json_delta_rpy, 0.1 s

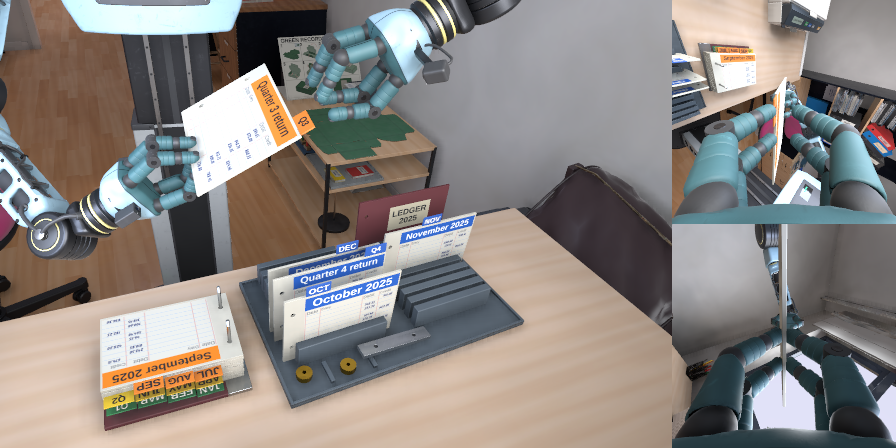R 494 48 1109, 0 85 53, 11 -52 84, 0, tips 19 -7 130, 19 7 131, -19 6 131, -19 -7 131. L 557 217 1213, 0 -82 -57, 17 -56 81, 15, tips 18 15 131, 19 -16 131, -19 -16 131, -19 15 130. Base. Camera 1111 73 1438, -77 23 -59, 25 97 6

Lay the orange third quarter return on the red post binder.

{"right": {"position": {"x": -1.1, "y": -6.2, "z": -3.8}, "rotation": {"roll": -1.7, "pitch": 0.4, "yaw": -4.4}}, "left": {"position": {"x": -1.4, "y": -9.7, "z": 4.1}, "rotation": {"roll": 5.3, "pitch": 5.0, "yaw": 5.4}, "grip": 0.13, "ring": {"ring_x": 0.0, "ring_y": 0.2, "ring_z": 1.0}}}
